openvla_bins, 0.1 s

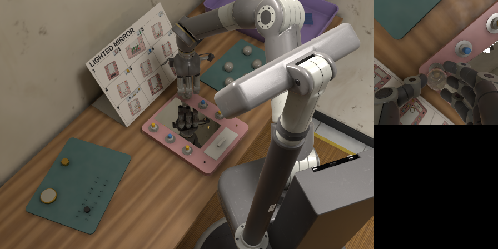R 0 -154 1565, 0 58 82, 14 81 -57, 35, tips 0 -28 176, 30 22 177, 0 31 178, -30 21 177. Base. Camera 1270, 0 -58 -81

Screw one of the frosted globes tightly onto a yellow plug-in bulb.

128 130 131 128 128 128 33 128 128 128 128 128 128 128 128 128 128 128 128 128 128 128
